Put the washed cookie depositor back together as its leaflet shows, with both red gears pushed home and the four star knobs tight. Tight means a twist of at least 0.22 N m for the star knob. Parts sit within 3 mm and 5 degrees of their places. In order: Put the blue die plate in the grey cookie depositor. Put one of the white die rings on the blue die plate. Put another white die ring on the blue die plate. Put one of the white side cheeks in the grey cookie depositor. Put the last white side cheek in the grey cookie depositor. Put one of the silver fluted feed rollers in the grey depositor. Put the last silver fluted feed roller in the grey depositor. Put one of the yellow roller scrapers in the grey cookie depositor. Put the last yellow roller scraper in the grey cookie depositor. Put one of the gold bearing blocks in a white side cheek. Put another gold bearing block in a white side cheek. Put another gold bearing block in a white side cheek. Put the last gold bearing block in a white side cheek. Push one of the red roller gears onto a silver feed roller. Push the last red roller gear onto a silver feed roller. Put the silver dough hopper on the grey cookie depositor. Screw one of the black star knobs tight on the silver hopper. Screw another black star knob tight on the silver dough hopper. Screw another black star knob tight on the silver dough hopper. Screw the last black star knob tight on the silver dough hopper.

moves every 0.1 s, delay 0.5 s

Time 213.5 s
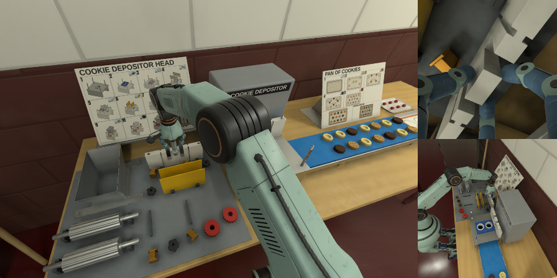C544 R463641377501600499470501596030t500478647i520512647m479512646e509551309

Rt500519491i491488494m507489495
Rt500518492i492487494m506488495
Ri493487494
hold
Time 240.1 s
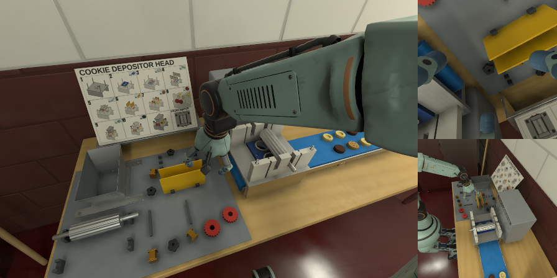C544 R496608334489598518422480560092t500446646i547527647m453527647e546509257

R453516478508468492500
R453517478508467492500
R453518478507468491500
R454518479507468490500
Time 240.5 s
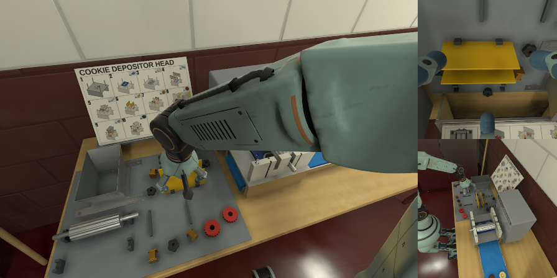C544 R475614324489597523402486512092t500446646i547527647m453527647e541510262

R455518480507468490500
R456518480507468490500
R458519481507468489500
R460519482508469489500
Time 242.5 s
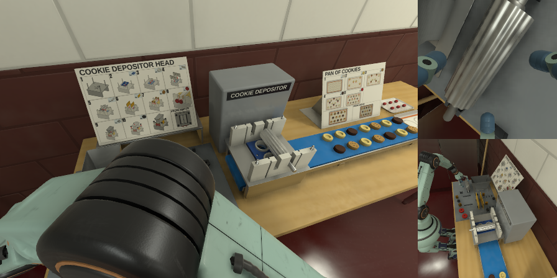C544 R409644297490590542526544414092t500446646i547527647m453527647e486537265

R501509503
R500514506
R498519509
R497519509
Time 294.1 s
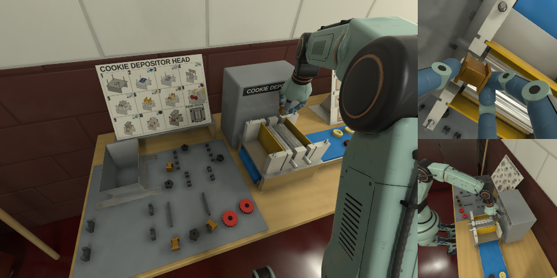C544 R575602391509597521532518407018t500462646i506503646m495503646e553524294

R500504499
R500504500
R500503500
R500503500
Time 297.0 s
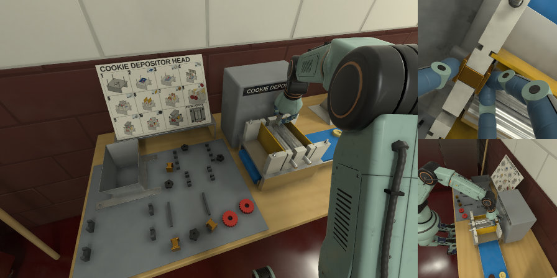C544 R574617394508597523529520406018t500461647i506503646m495503646e553527299

Rt500493500m496503502
Rt500499499i500502500m495504503
Rt500502499i500503500m495504503
Rt500503500m495505503
Rt500502500i501500500
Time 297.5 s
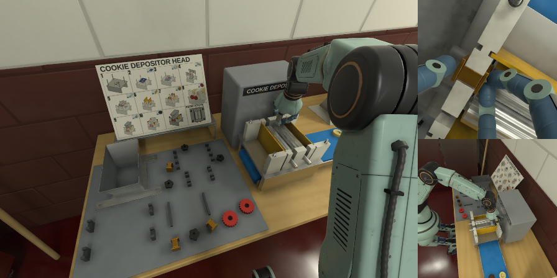C544 R574617394508597523529520406025t500454647i508504646m494503645e553527299

Ri500499500
Rt500501500m496505503
hold
hold
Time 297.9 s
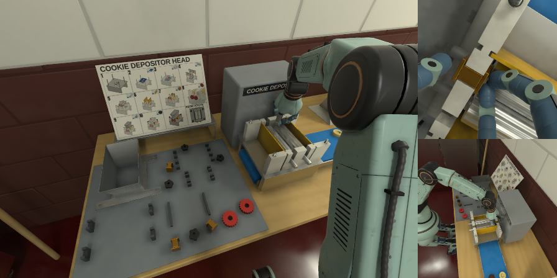C544 R574617394508597523529520406028t500452647i508506647m492504646e553527299

R500490498t500506500i527515500m469518499
R499479494499499500500t500500499i531518500m458524497
R491475486497496500500t500499500m468517497
R481479477495493499500m488506499
R469483467494491499500m501499501
R461487459493490500500i502501500
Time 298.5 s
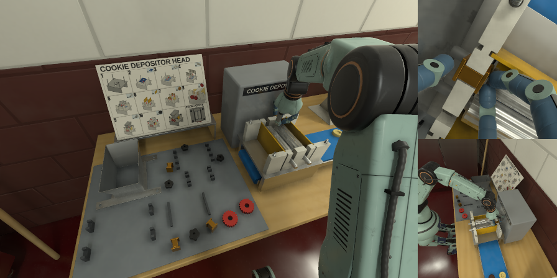C544 R574616394508597523529520406029t500454647i509506647m491506647e553527299

R458493456493490500500i501500500
R457500454492489501500
R456507454492489501500
R458513455493490501500
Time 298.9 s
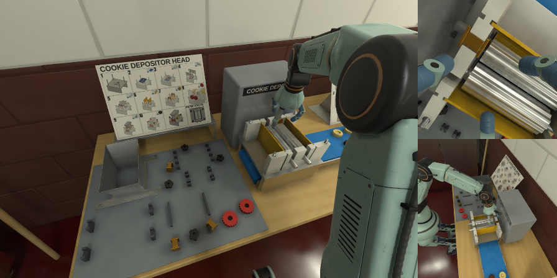C544 R568607386507598519536515408077t500454647i538523647m457525646e551523293

R459518455493491502500
R461521455493491502500
R463524455493491502500
R465527455494491502500
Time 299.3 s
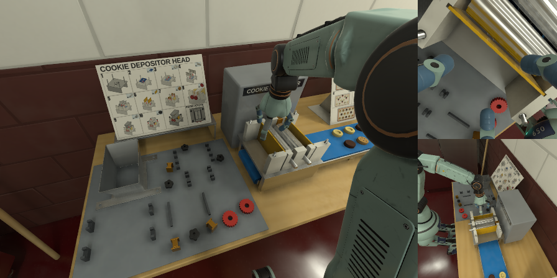C544 R550605366505599510551506414076t500454647i539523647m460523646e546516279

R467530455494491502500
R468532454494492502500
R470533453495492503500
R472532453495492503500
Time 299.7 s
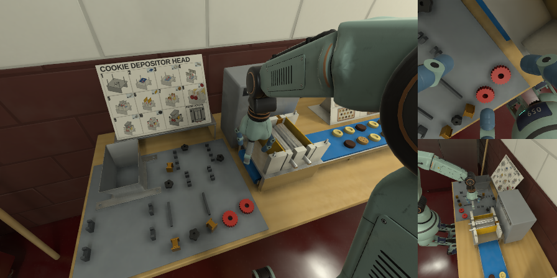C544 R532613346503600501562499422076t500454647i539523647m460523646e544512269

R475531455495493503500
R479529459495494503500
R483525465496494502500
R488521473497495502500
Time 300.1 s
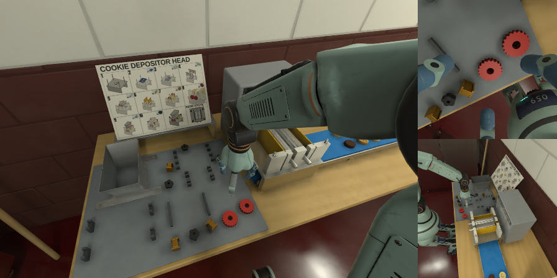C544 R518626326502600494572494431076t500454647i539523647m460523646e542511266

R493519484497497502500
R498516494
R500509499
hold
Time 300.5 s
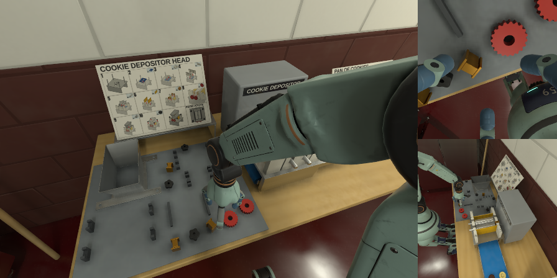C544 R509639307500599487579492439076t500454647i539523647m460523646e540511266

R500500500
hold
R500501500500501501500
R500504501503507503500
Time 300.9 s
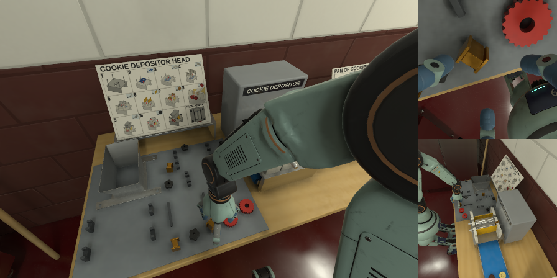C544 R506646301499599484582492443076t500454647i539523647m460523646e537513270

R500507501505513505500
R501510500503510504500
R500512500
R500511500
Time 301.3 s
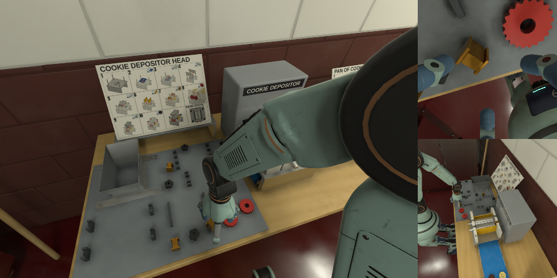C544 R506646302498599484581492443076t500454647i539523647m460523646e537513271

R500509500
R500505500
hold
hold
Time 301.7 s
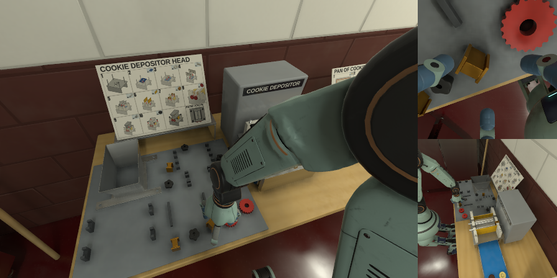C544 R506650302491599489574499432076t500454647i539523647m460523646e537513271

Rt500505500i496497500m504498500
hold
Rt500505500i496497500m504498500
Rt500505500i495498500m504498500
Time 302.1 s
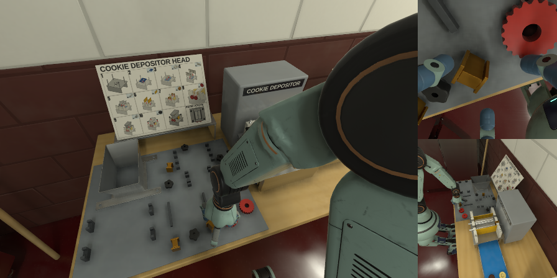C544 R506653302491599489574499432076t500454647i539523647m460523646e535515274

Rt500506500i495498500m504497500
Rt500501500i495498500m504497500
Ri495497500m504497500
Ri495497500m504498500
Ri495497500m505498500
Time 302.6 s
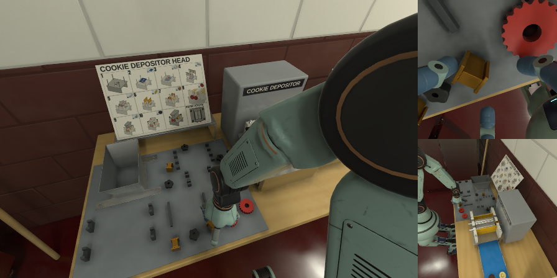C544 R506653302491599489574499432068t500458647i536520647m463521647e535515274

Ri495497500m505498500
Ri495497500m504498500
Ri495497500m504497500
Ri495497500m504497500
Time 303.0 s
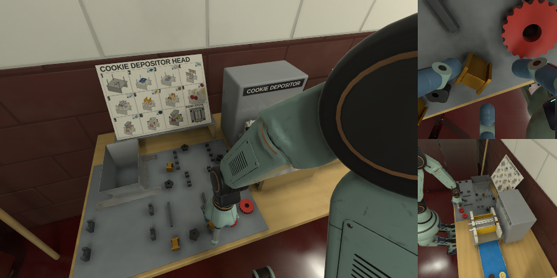C544 R506653302491599489574499432058t500461647i531518647m467518647e535515274

Ri495497500m504497500
Ri495497500m504498500
Ri495497500m504498500
Ri495497500m504498500
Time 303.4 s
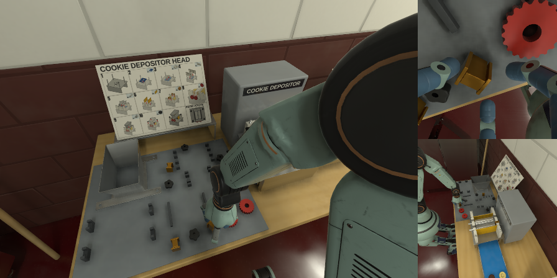C544 R506653302491599489574499432051t500460647i525515647m473516647e535515274

Ri495497500m504498500
Ri495497500m504498500
Ri495497500m504498500
Ri495497500m504497500
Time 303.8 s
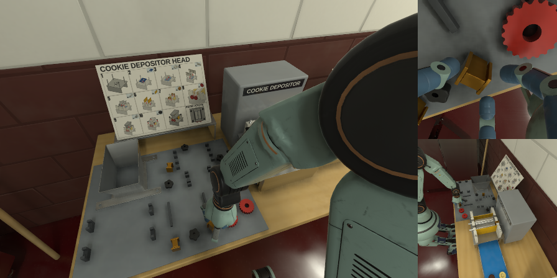C544 R506653302491599489574499432043t500460647i519511647m477513647e535515274

Ri495497500m504497500
Ri495496500m505497500
Ri494496499m505498500
Rm505498500
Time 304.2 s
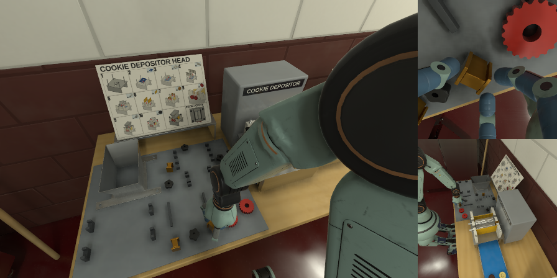C544 R506653302491599489574499432035t500460647i514508647m482511647e535515274

Ri499499499m505497500
Rm505497500
Rm505497499
Rt500502500i498498499m502499499
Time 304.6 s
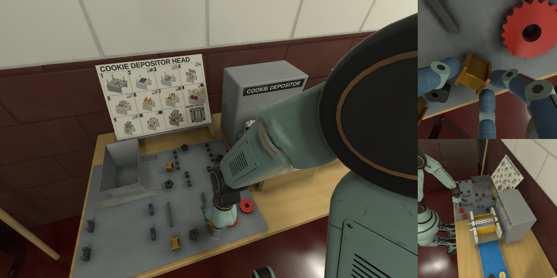C544 R506653302491599489574499432028t500460647i509505648m486508647e535515274

Rt500505499i493496497m505497497
Rt500509498i489494494m509495494
Rt500510497i487493492m511494493
hold
